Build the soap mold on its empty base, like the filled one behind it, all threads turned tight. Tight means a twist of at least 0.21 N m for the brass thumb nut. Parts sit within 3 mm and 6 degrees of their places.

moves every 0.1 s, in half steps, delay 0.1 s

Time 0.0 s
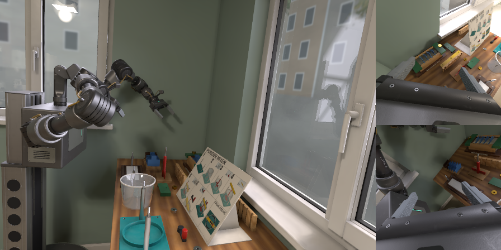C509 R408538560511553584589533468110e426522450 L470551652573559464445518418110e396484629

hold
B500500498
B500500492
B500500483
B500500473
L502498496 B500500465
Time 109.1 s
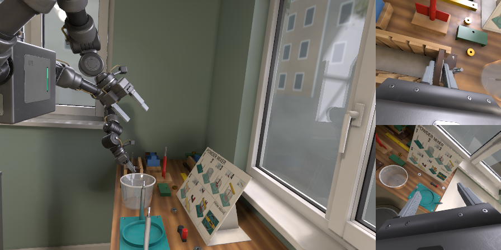C509 R458527463566570527573450453090e424439398 L435624580559579517527500404021e382527623

L492490499
L482478496
L477462497
L480450502500502500510
L488452538
L499466582502500501500
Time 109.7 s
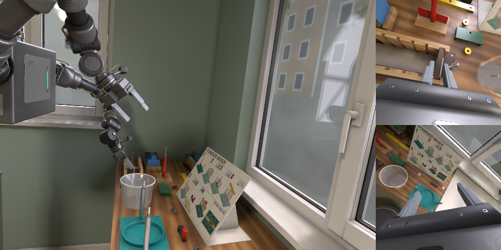C509 R458527463566570527573450453090e424439398 L431616580559579516526500404022e376521628

L504478611
L506482621504500502500e435454539
L506482625504500502500e437456534
L507482623504500502500e440466526
L505482622504498502500e445472522
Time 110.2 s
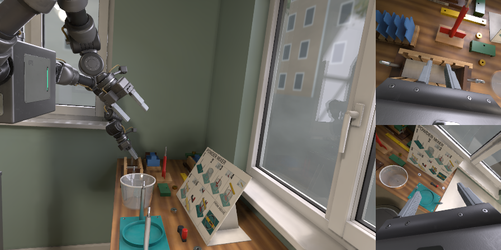C509 R458527463566570527573450453090e424439398 L432610610558580518527503404031e359511638

L504482622504498502500e453472517
L504484622504500502500
L505488624505500502500
L505492624
L505496624504500502500
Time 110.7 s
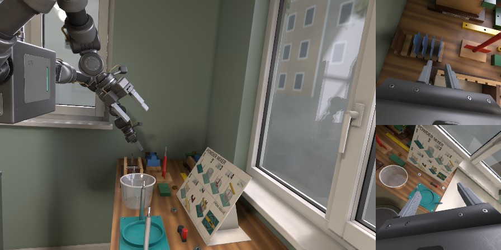C509 R458527463566570527573450453090e424439398 L434606642556580521527506404031e350506641

L505504622504500502500
L505514618504500500500
L505532605504498500500
L503546582
L504548552502500501500
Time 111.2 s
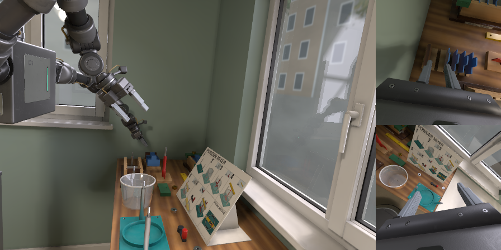C509 R458527463566570527573450453090e424439398 L435611672556580523527509404031e355512639

L500542524502500501500
L501528507
L500514500
hold
hold
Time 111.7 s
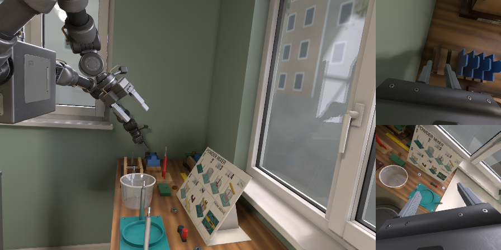C509 R458527463566570527573450453090e424439398 L435618677555580524527510404031e359517637

L500500500
hold
L500500500
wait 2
L500500500
L504504502
L506506501
L506506501
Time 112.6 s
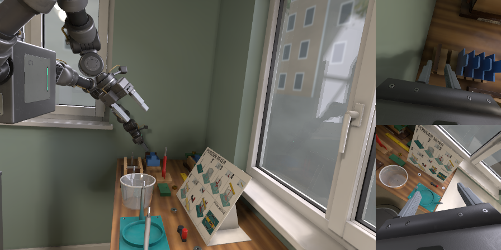C509 R458527463566570527573450453090e424439398 L436619677555580524527510404031e360518636

L505506502
L507506503
L508506501
L508506501503500499500
L505508502
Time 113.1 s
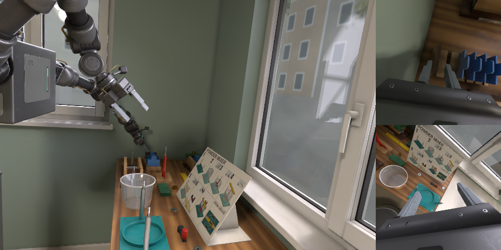C509 R458527463566570527573450453090e424439398 L438621678555580524527510404031e363521635

L505508502
L505506502
L505506502
L505506502
L505508502
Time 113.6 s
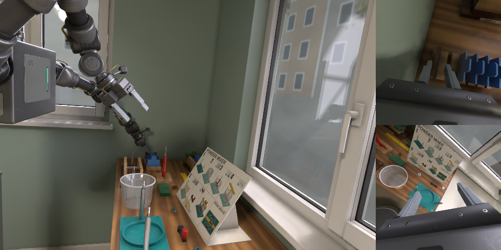C509 R458527463566570527573450453090e424439398 L439623678556579525527511404031e365523633

L504508502
L504506502
L505506502
L505506502
L506508501
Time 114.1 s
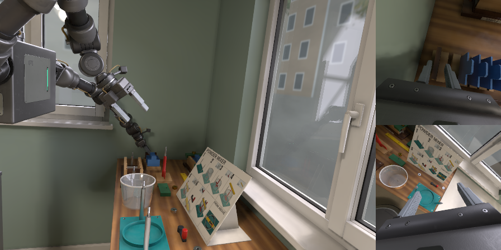C509 R458527463566570527573450453090e424439398 L441625679556579525527511404031e367526631

L505506502
L505506502
L505506502
L504508500
L504508502
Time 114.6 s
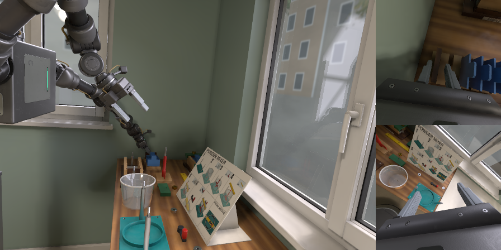C509 R458527463566570527573450453090e424439398 L442627679556579525527511404031e369529629

L503508503
L505506502
L505504502
hold
hold
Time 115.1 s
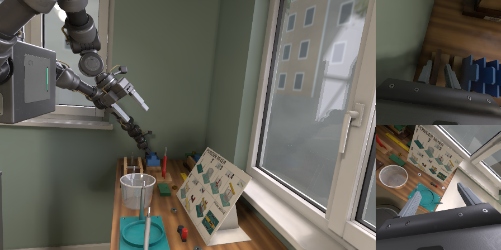C509 R458527463566570527573450453090e424439398 L443628680556579525527511404031e371532627

hold
L498500499500500500469
hold
hold
hold
L500500500
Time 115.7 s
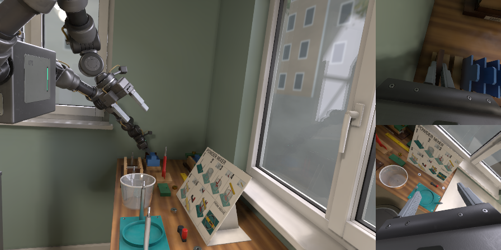C509 R458527463566570527573450453090e424439398 L443628680556579525527511404011e371532627

hold
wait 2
L501484498
L502464496
L502442496
L501428494498500499500
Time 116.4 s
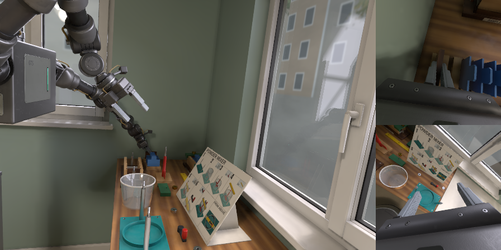C509 R459527463566570527573450453090e424439398 L443624680556579525527511404011e368525631

L498408490496500498500
L492398479
L480408450496502500500
L468428418494502499500
L462448398493500497500
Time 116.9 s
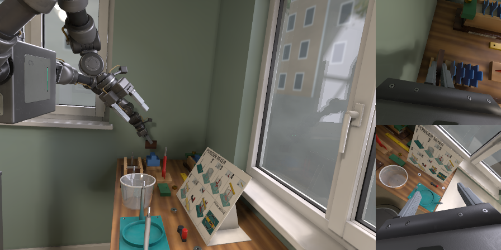C509 R458527463566570527573450453090e424439398 L441602672556580523527508404011e353505641

L458462390493500497500
L458474386494500499500
L458482386494502499500
L458496386494502499500
L458514390494500499500
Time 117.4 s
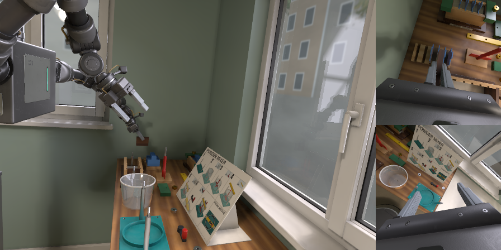C509 R458527463566570527573450453090e424439398 L430593644558580519527503404011e338502643

L465538410e512510499
L476556435496500498500
L488554462
L494544484
L499526497
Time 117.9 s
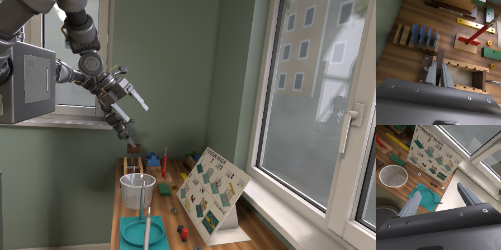C509 R458527463566570527573450453090e424439398 L423604626558580517527500404011e342506642

L498512499e501512498
hold
hold
hold
hold
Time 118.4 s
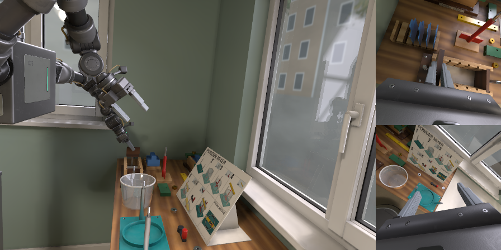C509 R458527463566570527573450453090e424439398 L422606626558580516527500404011e342507642

hold
L500502500
L501504498
L499506497
L498508499
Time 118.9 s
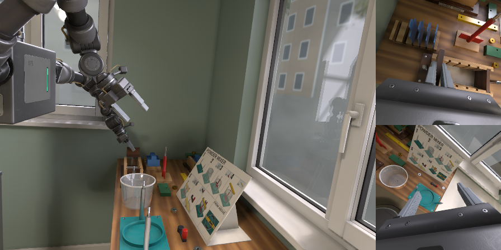C509 R458527463566570527573450453090e424439398 L423607626558580516527500404011e343508642

L500508500
L500508500
L500510500
L500510500
L501510498
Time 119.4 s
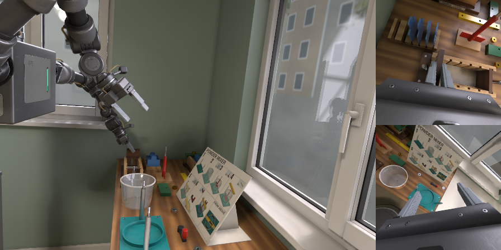C509 R458527463566570527573450453090e424439398 L423610626558580516527500404011e344509642

L499510497
L500510500
L500508500
L500506500
hold
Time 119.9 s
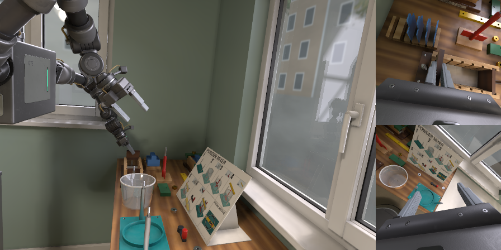C509 R458527463566570527573450453090e424439398 L423612626558580516527500404011e345510642

hold
hold
L498516499
L498534499
L500544500
L500542500
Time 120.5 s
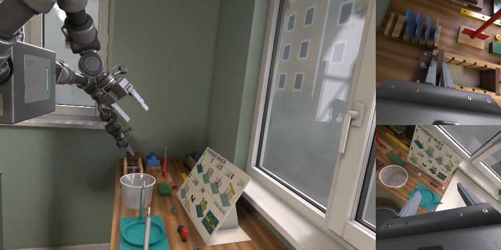C509 R458527463566570527573450453090e424439398 L422617626558580516527500404011e348513641

L498536499
L498528499
L498518499
L500510500
L500506500
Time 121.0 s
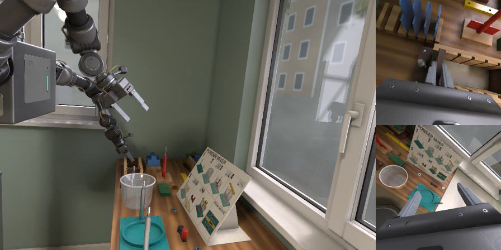C509 R458527463566570527573450453090e424439398 L422625626558580516527500404011e351517639

hold
hold
hold
L502502501
hold
hold
